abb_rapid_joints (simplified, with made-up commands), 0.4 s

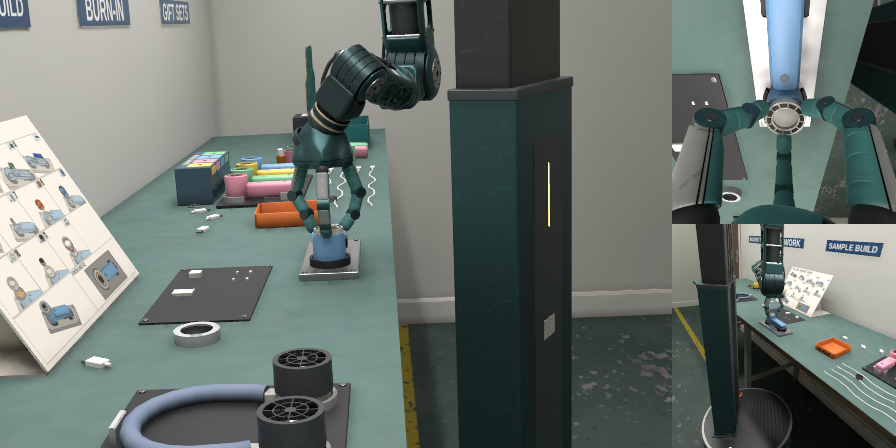R joints -101 -19 121 -41 -106 -90, 113 184 74, 0 0 -100, -100 -1 0, 40, tips 0 -27 152, 26 15 152, -24 14 152. Torso joints 765. Base. Camera -669 1327 379, 54 -81 -21, -84 -55 -5
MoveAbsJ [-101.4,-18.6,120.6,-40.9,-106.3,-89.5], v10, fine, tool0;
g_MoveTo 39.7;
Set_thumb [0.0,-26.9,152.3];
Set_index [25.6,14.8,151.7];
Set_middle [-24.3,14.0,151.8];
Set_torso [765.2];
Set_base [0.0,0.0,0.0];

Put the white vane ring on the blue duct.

MoveAbsJ [-101.5,-18.6,120.6,-40.9,-106.4,-89.5], v10, fine, tool0;
g_MoveTo 37.6;
Set_thumb [0.0,-28.0,152.3];
Set_index [26.7,14.8,151.8];
Set_middle [-25.4,14.1,151.9];
Set_base [0.1,0.0,0.0];
